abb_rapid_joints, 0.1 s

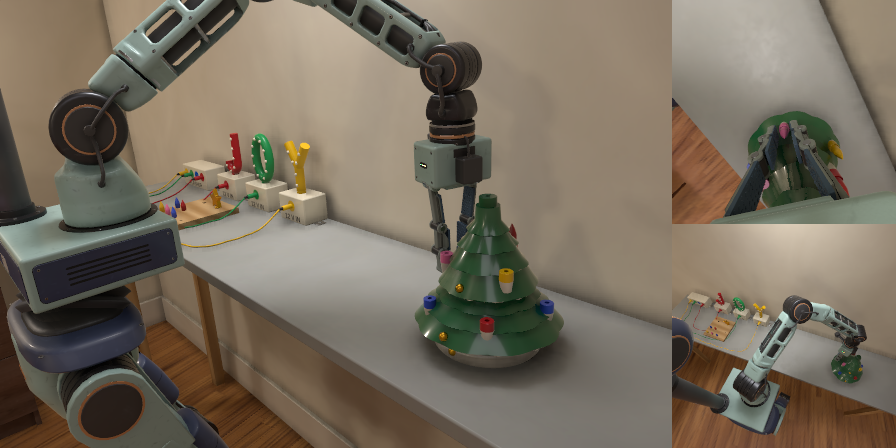R joints 14 50 -46 92 41 57 33, 410 -384 100, 0 0 -100, 96 -28 0, 23. Torso joints 381. Base. Camera -198 -901 438, 57 76 -32, 78 -62 -8
MoveAbsJ [14.4,49.6,-46.0,92.0,41.0,56.6,32.5], vmax, fine, tool0;
g_MoveTo 22.6;
Set_torso [381.0];
Set_base [0.0,0.0,0.0];

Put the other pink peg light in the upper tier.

MoveAbsJ [14.1,48.8,-46.5,91.9,40.4,57.3,32.9], vmax, fine, tool0;
g_MoveTo 25.6;
Set_base [-0.1,0.0,0.0];
